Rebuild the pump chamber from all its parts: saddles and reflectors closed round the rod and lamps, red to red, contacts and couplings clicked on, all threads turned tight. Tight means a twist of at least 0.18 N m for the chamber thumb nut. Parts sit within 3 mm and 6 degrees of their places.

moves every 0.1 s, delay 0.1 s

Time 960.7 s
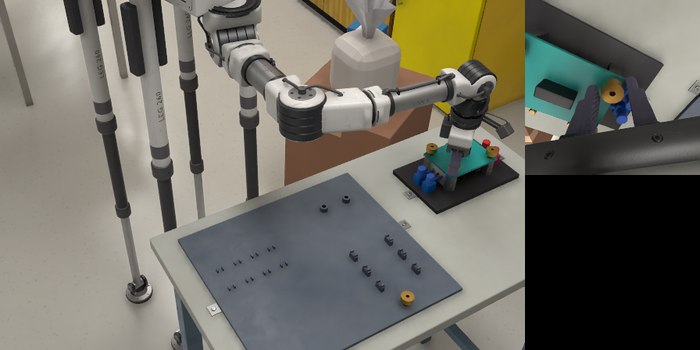C542 R605742525501600501484501401033e518686500

R500501500500441500500
R500500500500440500500e501503500
R500500500500440501500
R500500500499441500500e500501500
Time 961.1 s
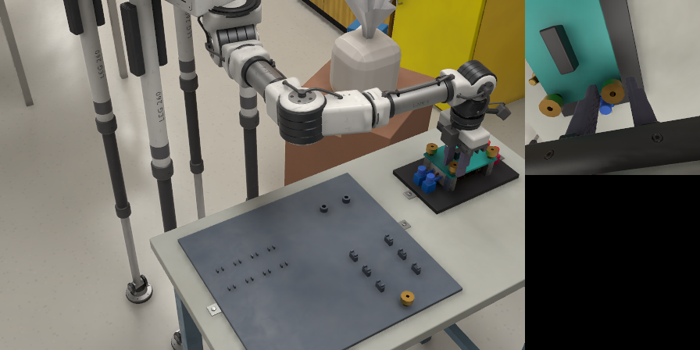C542 R605742525500600501563501422033e518688500

R500501500499441500500
R500500500499441500500
R500499500500440500500e501504500
R500500500500440500500
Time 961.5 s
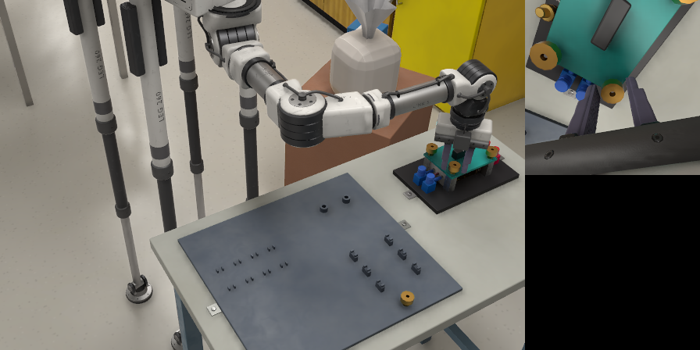C542 R605743525500600500600500494033e518690500

R500500500500441500500e500500500
R500501500500441500500
R500500500499441500500e500500500
R500500500500440500500
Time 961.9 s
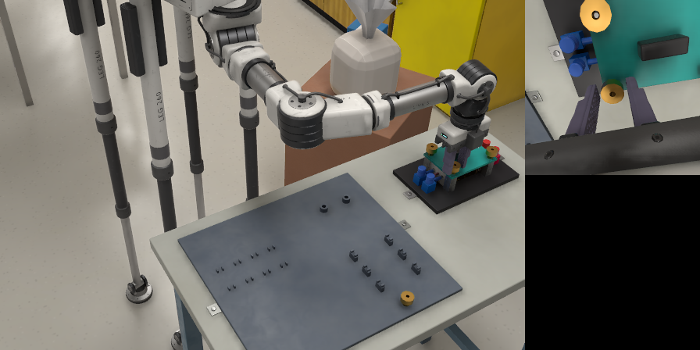C542 R605743525500600500571500570033e518691499

R500499500500440500483e500500500
R500500500500441500500
R500500500500445500500e500501500
R500500500500464500500
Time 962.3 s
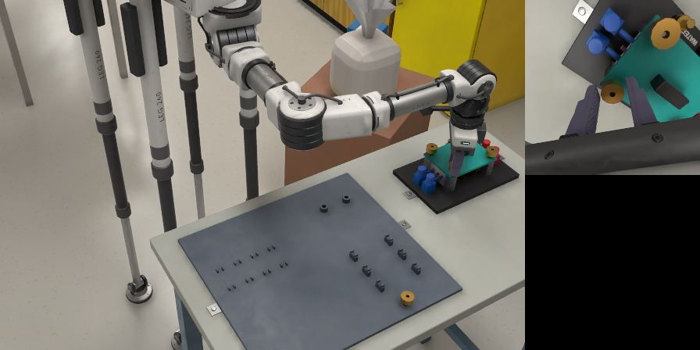C542 R605743525500600500497500600029e518691499

R500500500500485500500
hold
hold
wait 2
R500500500500523500500
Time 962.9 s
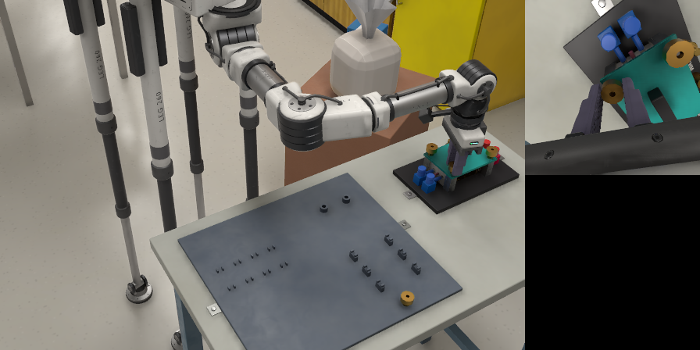C542 R605743525500600501484499599025e518691499

R500500500500546500500e500499500
R500500500500559500500e500497500
R500500500500559500500
R500500500500559500500e499496500
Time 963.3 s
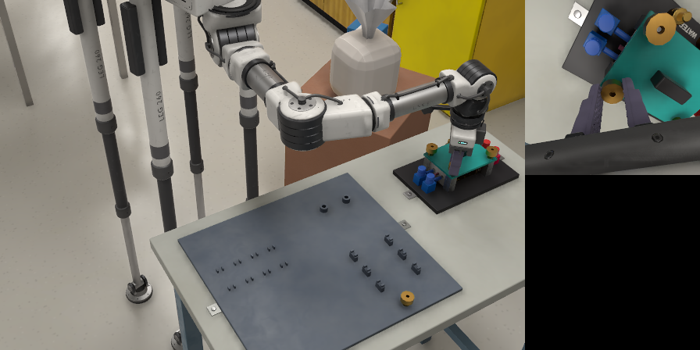C542 R605743525500600500544500590025e518691499

R500500500500559500500
R500500500500560500500e499496500
R500500500500560500500
R500500500500560500500e499496500
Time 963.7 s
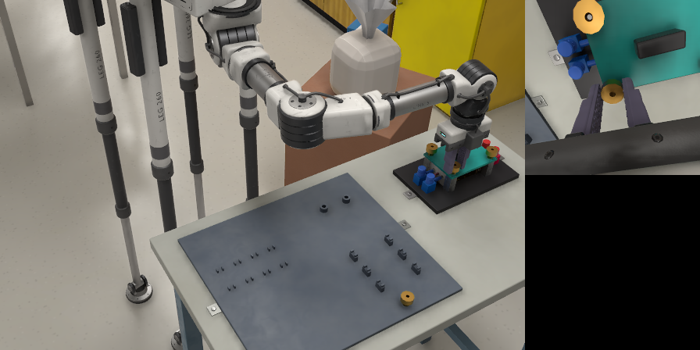C542 R605743525500600500596500527025e518690500

R500500500500559499500
R500500500500559499500e500497500
R500500500500560500500e499496500
R500500500500560500500
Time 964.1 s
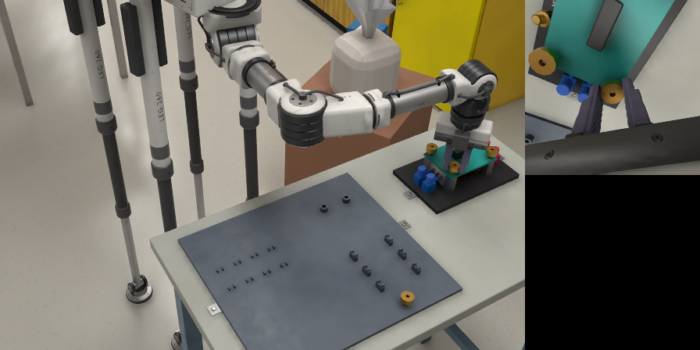C542 R605743525500600500585500447025e519688500

R500500500500559499500e500498500
R500500500500559499500e499495500
R500500500500560499500
R500500500500560500500e499496500
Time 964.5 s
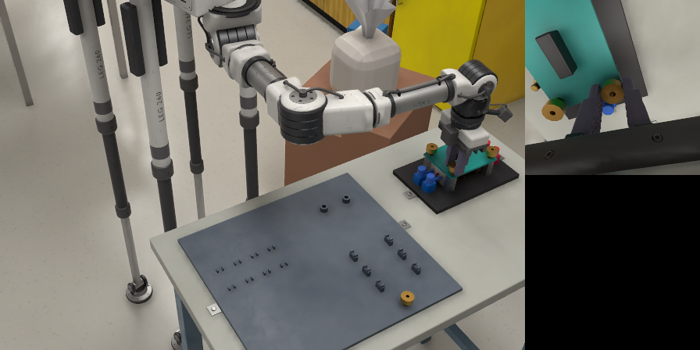C542 R605743525500600500518500402025e518687500

R500500500500559500500
R500500500501559500500e499495500
R500500500501560500500
R500500500500560499500e498493500
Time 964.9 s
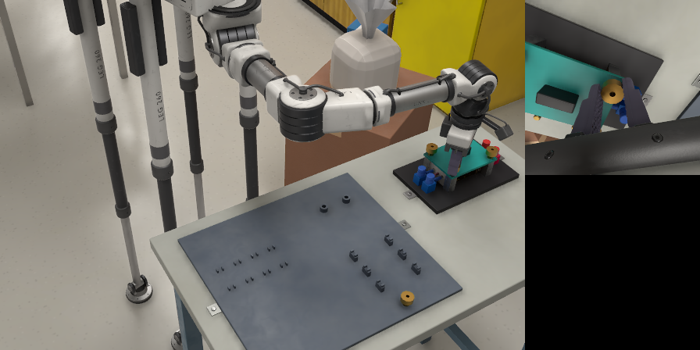C542 R605743525500600501439500421025e518685500

R500500500500559499500
R500500500501559499500e498493500
R500500500501560499500
R500500500501560499500e498494500
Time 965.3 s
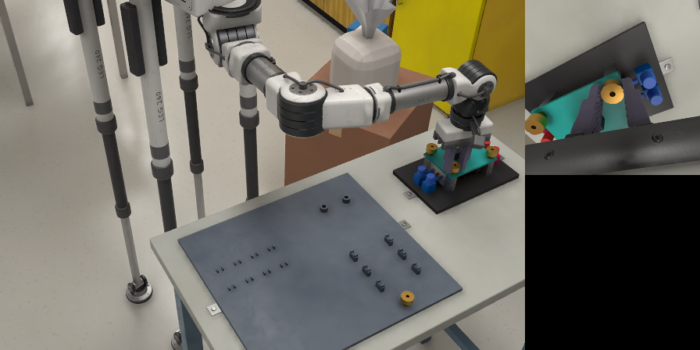C542 R605743525500600500400500492025e518683500

R500500500501559499510
R500500500500559499508e499492501
R500500500500556500500
R500500500500537500500
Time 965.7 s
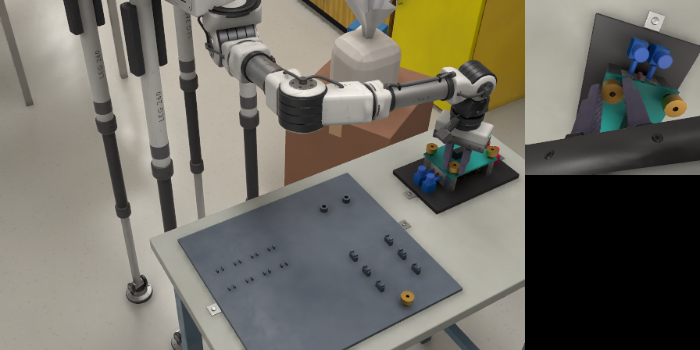C542 R605743525500600500427500569033e518680501

hold
R501500500500502499500
hold
R500500500
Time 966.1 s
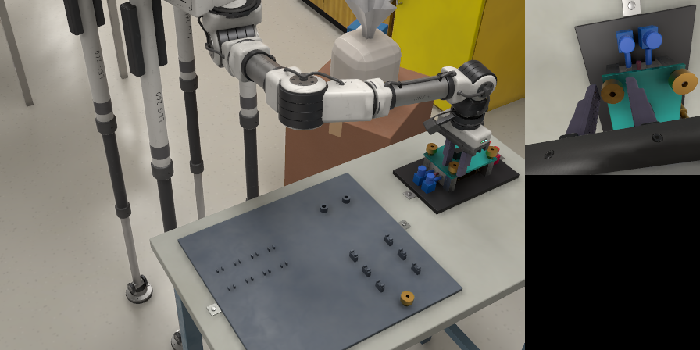C542 R605743525501600501444500583033e518680500

hold
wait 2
R500500500500477500500e500500500
R500500500500454500500
R500500500500442500500e500505499
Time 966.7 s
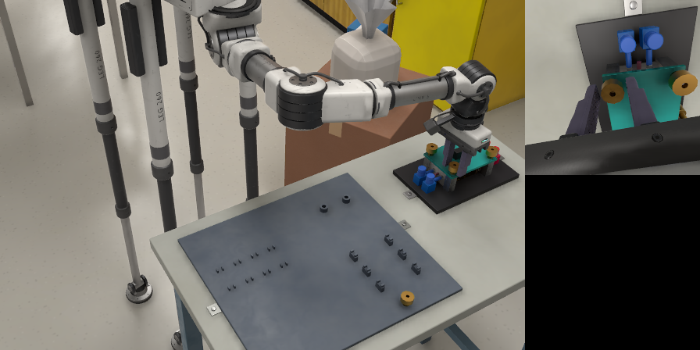C542 R605743525501600501429500570033e518681500

R500500500500441500500
R500500500499440500500
R500501500499440500500e500507499
R500500500500441500500
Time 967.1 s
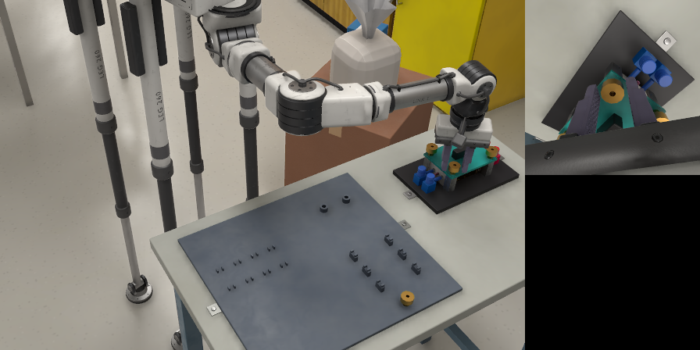C542 R605743525501600501400501494033e518684500

R500500500500441500500e501503500
R500500500499441500500
R500500500499440500500e501504500
R500500500500440501500
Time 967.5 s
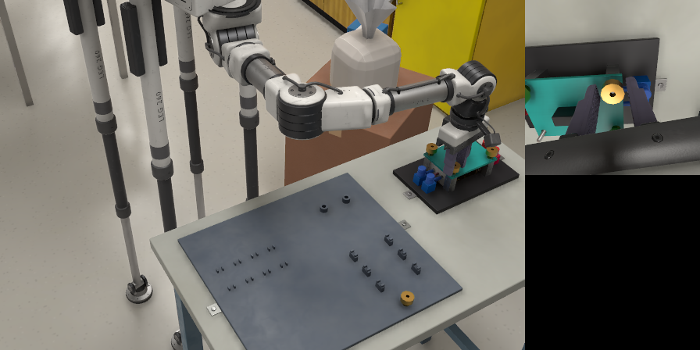C542 R605743525501600501437501422033e518686500

R500500500500441500500e501503500
R500500500500441500500
R499500500499441500500e500501500
R500500500499440500500
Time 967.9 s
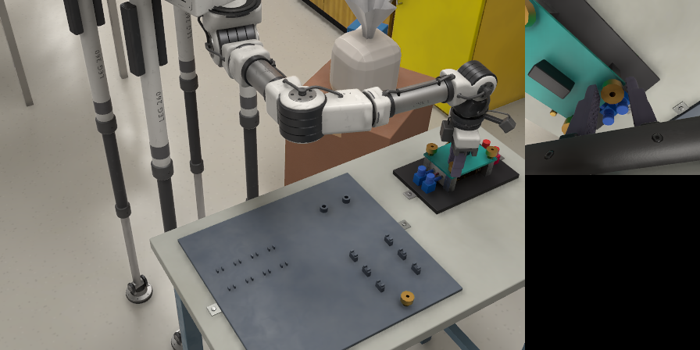C542 R605743525500600501515501401033e518688500

R500500500499440500500e501504500
R500500500500441500500e501503500
R500500500500441500500
R500500500500441500500e500501500
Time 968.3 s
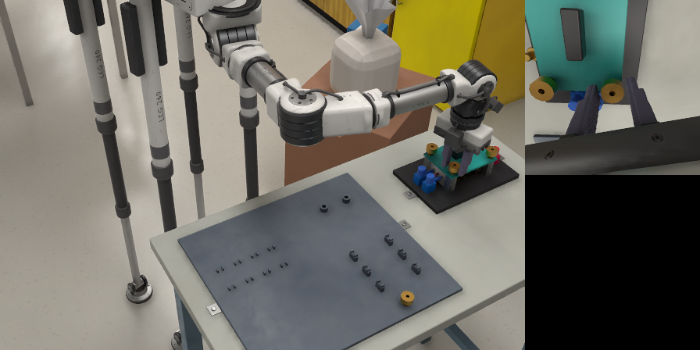C542 R605743525500600501584500445033e518689500

R500500500500440500500
R500500500499440500500
R500501500499441500500e501504500
R500500500499441500500
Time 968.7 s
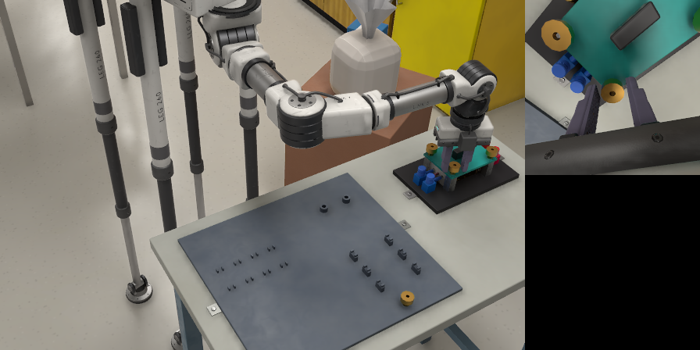C542 R605743525500600500597500526033e518691499

R500500500500441500500e500499500
R500500501500440500500
R500500500500440500483e500500500
R500500500500441500500
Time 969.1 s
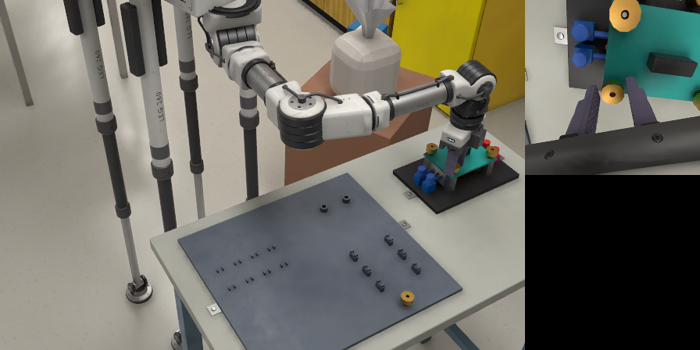C542 R605743525501600500546500589033e518691499

R500500500500445500500
R500500500500464500500e500501500
R500500500500485500500
hold
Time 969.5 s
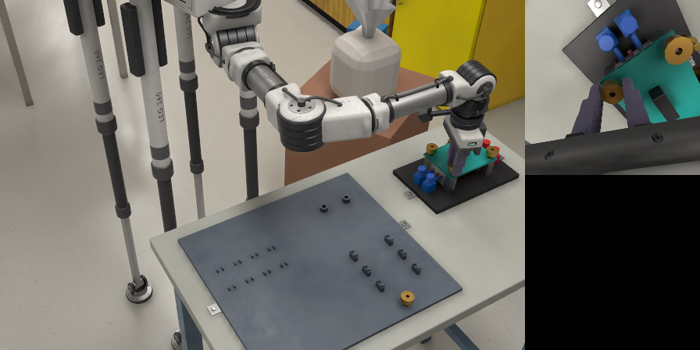C542 R605743525501600501485500599024e518691499

hold
hold
hold
R500500500500523500500
R500500500500546500500e500499500
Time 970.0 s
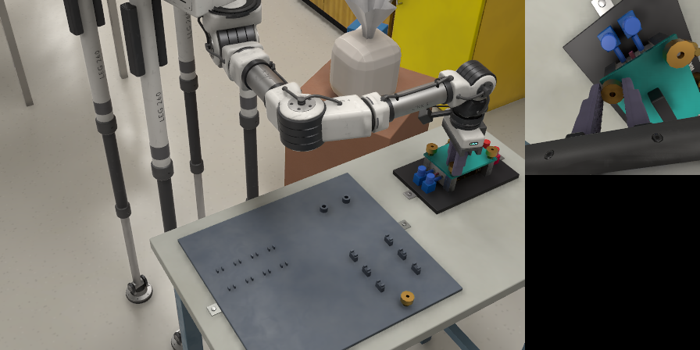C542 R605743525501600501494499600024e518692499

R500500500500558500500
R500500500500559500500e499495500
R500500500500560500500
R500500500500560500500e499496500
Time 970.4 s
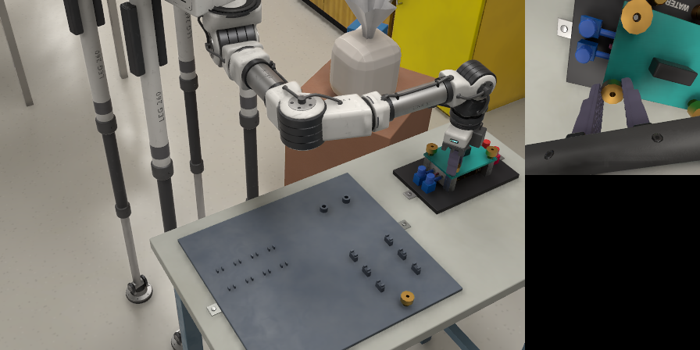C542 R605743525500600500570500572023e518690499

R500500500500559500500
R500500500500559500500e499496500
R500500500500560500500
R500500500500560499500e500497500
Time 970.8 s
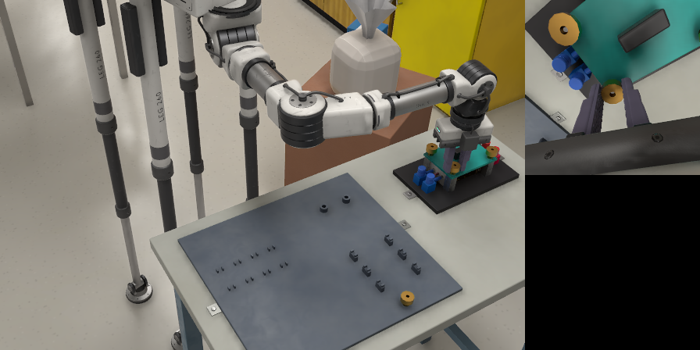C542 R605743525500600500600500496023e519689500

R500500500500559499500
R500500500501559499500e500496500
R500500500501560499500
R500500500500560499500e499495500
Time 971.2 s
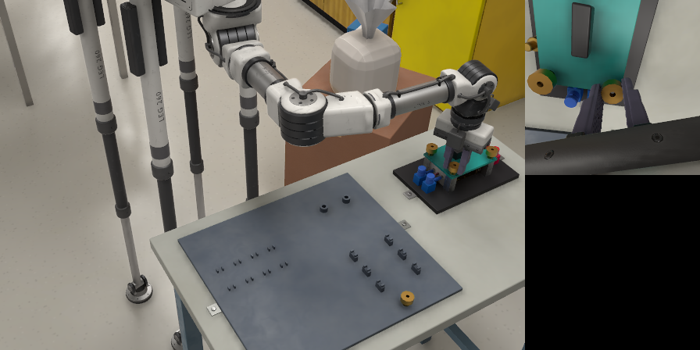C542 R605743525500600500564500423023e518688500

R500500500500559500500
R500500500500559500500e499496500
R500500500500560499500
R500500500500560499500e499494500
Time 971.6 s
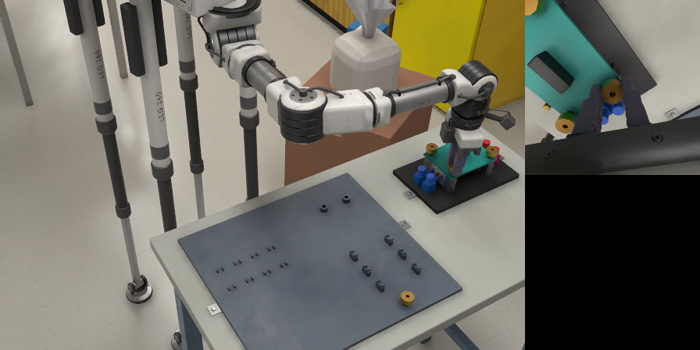C542 R605743525500600501486501401023e518687500

R500500500500559500500
R500500500500559500500e498494500
R500500500500559500500
R500500500500560499500e498493500
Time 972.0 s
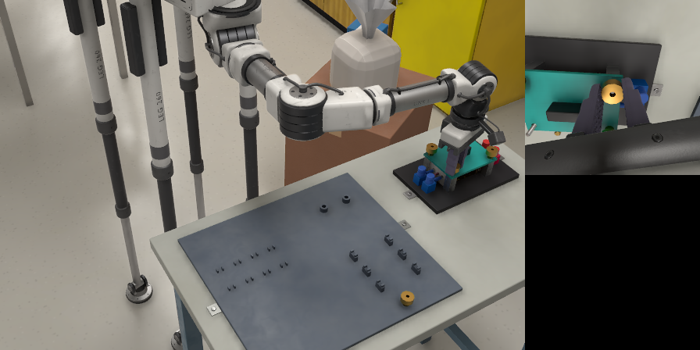C542 R605743525500600501418500443023e518685500

R500500500500560499500
R500500500501558500500e498494500
R500500500500481500500
hold
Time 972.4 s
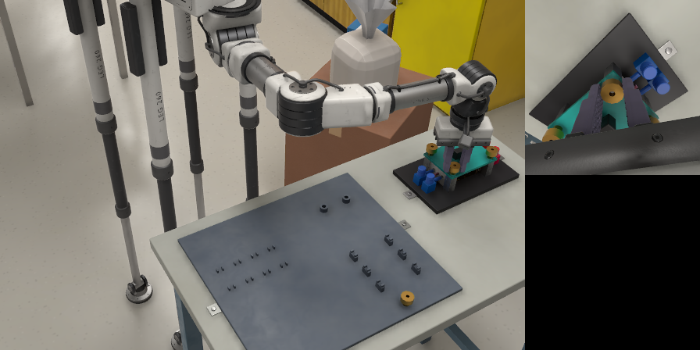C542 R605743525500600501400500493024e518684500

hold
hold
hold
R500500500500503500490
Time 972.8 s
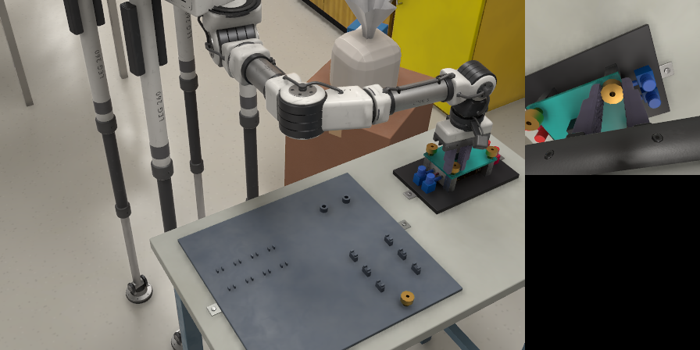C542 R605743525501600500406501465023e518685500

R500500500500505500500
R500500500500505500500
hold
hold
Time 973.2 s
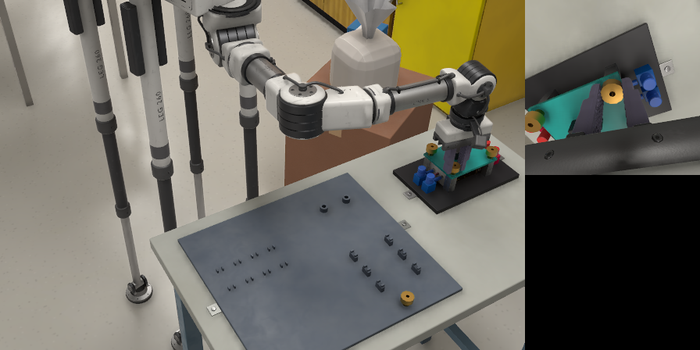C542 R605743525500600500405500468023e518685500

hold
hold
R500500500500502500511
hold
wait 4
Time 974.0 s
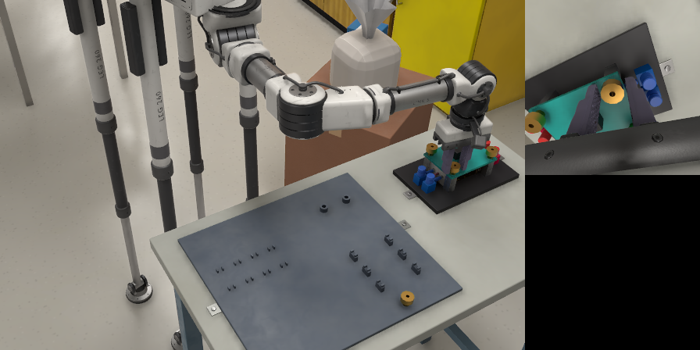C542 R605743525500600500405500469034e518685500

R500500500500489500500
R500500500500470500500e500500500
R500500500500456500500
R500500500500450500500e501503500
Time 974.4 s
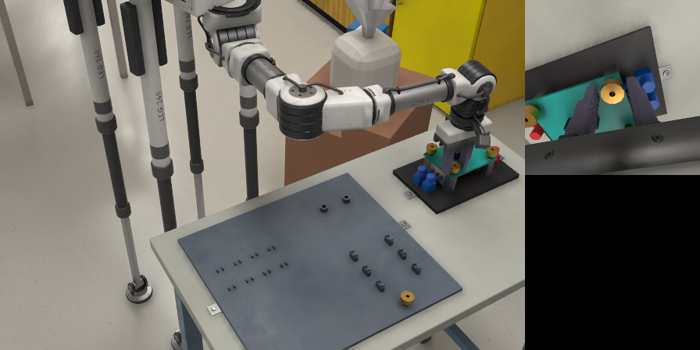C542 R605743525500600500416501446034e518685500

R500500500500449500500
R500500500499449500500e501503500
R500500500499450500500
R500500500499450501500e500502500
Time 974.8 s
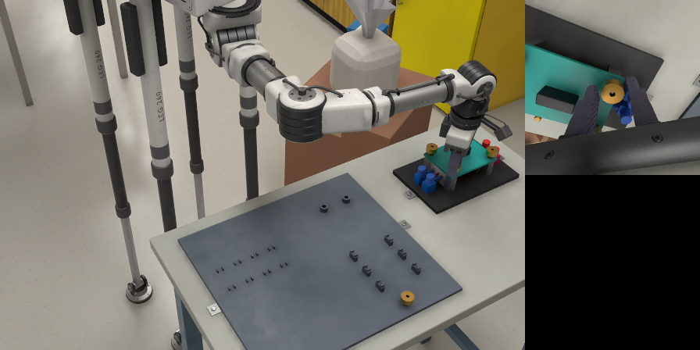C542 R605743525501600500472500404034e518687500

R500500500500449501500
R500500500500449501500e500502500
R500500500500449500500
R501500500500449500500e500501500
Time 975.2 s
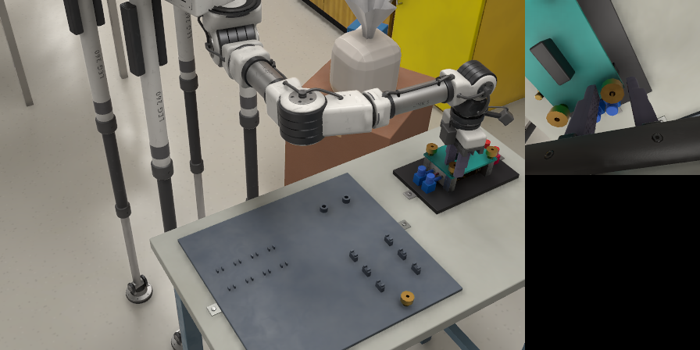C542 R605743525500600500542500409034e518688500

R500500500500460500500
R500500500500479500500
hold
hold
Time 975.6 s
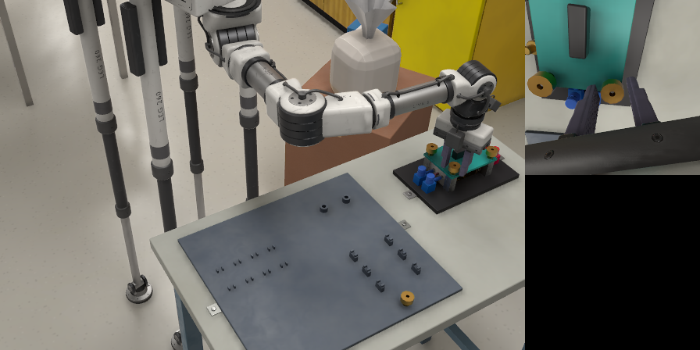C542 R605743525500600500578500437034e518689500

hold
R499487498500499500500
R497475493500497500504
R489478476499492500500e485488495
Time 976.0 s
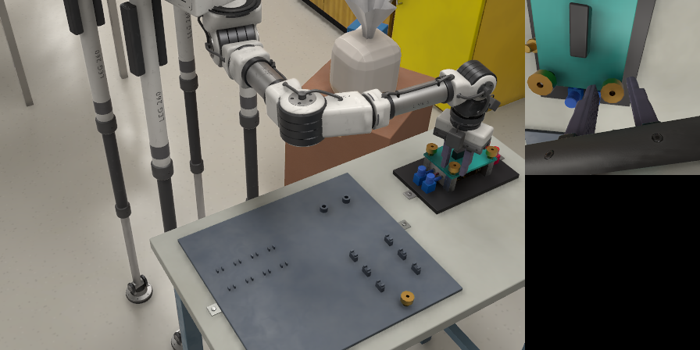C542 R605740524500600500578500438034e518687499

R481491459499486500500e476495491
R476502448500482500500e468503488
R476506446501481500500e468507489
R475508447500482500500e472506491
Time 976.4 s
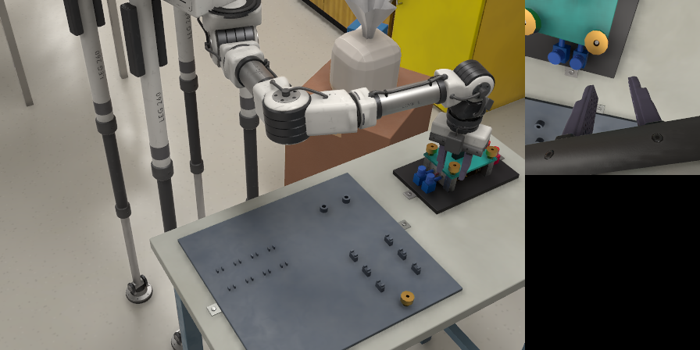C542 R597736508501600500589499455038e506687495

R475509447499482501500e473507493
R476508446499481501500e478504495
R476508446500481500500e478504496
R476508447500482500500e480506497
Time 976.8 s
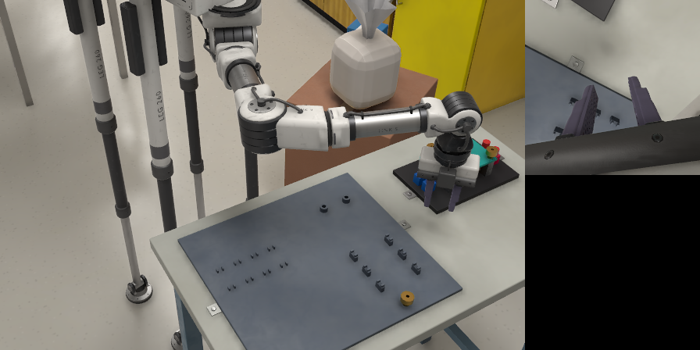C542 R587740486500600500598500479038e496689493

R475508447500482500500e484506497
R476508447500481500500e488504498
R476508447499481500500
R476508447499481500500
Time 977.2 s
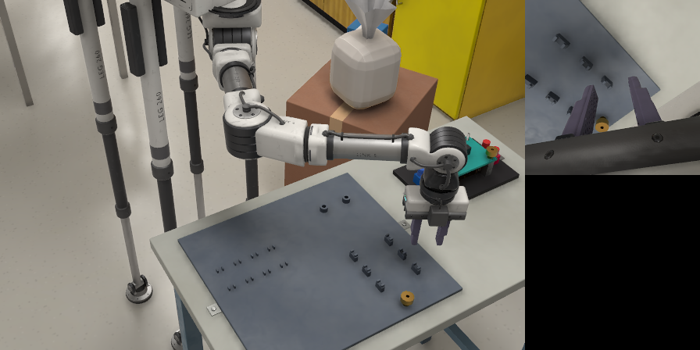C542 R577743464501600501600499505038e491691492

R477509450499482500500
R482514462500484500500
R489517477500486500500
R496513489499491501500
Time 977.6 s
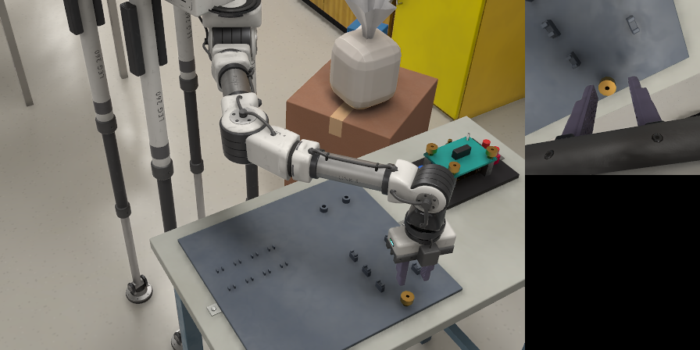C542 R569748446501600501596499528038e491695492

hold
hold
hold
R500506500e498499500
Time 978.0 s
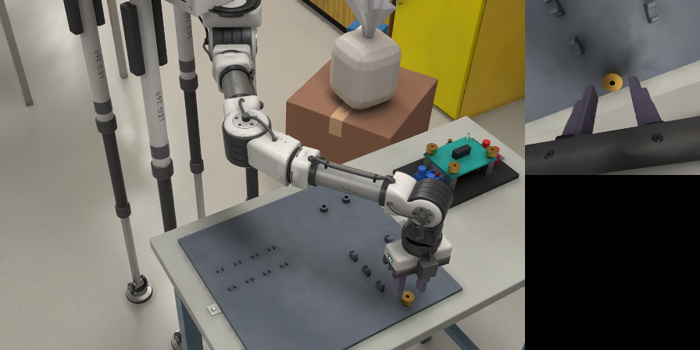C542 R568750445500600500594500534038e492695492

R500512500
R500515501
R500514501501500499500
R500509500
